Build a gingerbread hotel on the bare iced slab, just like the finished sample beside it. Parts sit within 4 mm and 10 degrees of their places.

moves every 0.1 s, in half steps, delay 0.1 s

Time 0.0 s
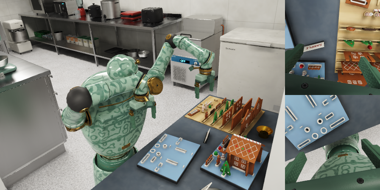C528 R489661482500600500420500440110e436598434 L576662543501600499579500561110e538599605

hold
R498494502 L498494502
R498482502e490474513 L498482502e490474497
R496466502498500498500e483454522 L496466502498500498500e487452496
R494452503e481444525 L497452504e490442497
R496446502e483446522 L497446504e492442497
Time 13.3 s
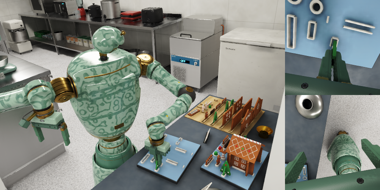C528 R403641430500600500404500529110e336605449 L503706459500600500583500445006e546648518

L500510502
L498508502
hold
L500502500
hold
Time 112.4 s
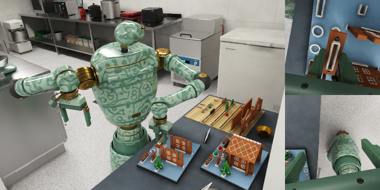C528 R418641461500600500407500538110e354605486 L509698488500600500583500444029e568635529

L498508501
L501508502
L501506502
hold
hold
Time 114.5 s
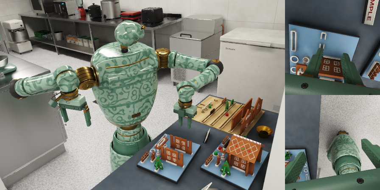C528 R419641461501600500407500538110e354605486 L544687505499600500581501442037e593628559

L585514572501504497497
L582514575501504497500
L579514578502504499497
L576514581502504499500
L572512584500504500497
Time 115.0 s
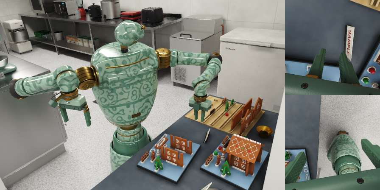C528 R418641461501600500407500538110e354605486 L567691524499600500579500439027e599628589

L567512588500504500500
L565514589499504498500
L561514590499504498500
L557512595502504499500
L551512597
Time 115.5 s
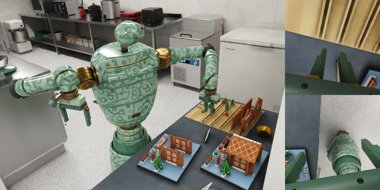C528 R418641461501600500407500538110e354605486 L586695548500600499576500436024e594622618

L545518597500502500500
L538526597500502500500
L529534579e468484546
L514542546
L506538519
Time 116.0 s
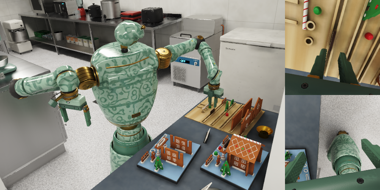C528 R418641461501600500407500538110e354605486 L597701573500600500575500434024e584614636

L502520506500502500500
hold
hold
L498498501
L499504498
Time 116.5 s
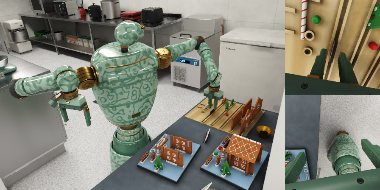C528 R418641461500600500407500538110e354605486 L598707576500600500574500433024e584614636

L499514496501500497500
L501522496
L501524496
L500522500
L498518501
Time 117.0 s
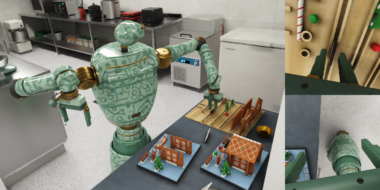C528 R419641461500600500407500538110e354605486 L598711575501600501574500433024e585616634

L500510500
hold
hold
L500500500500500500497
hold
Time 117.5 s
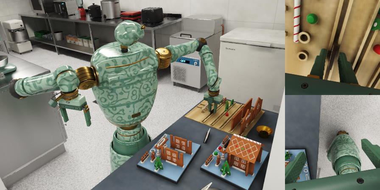C528 R418641461500600500407500538110e354605486 L598713575501600500574500433024e586616633

L498500501500500500497
L499498503500500500497
L501498502500500500497
L500500500500500500497
L500500500500500500497
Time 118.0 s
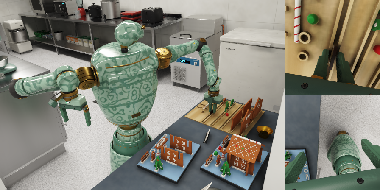C528 R418641461500600500407500538110e354605486 L598713575501600501574500433017e586616633

L500500500500500500497
L500498500500500500497
L500498500500500500497
hold
L500500500500500500497
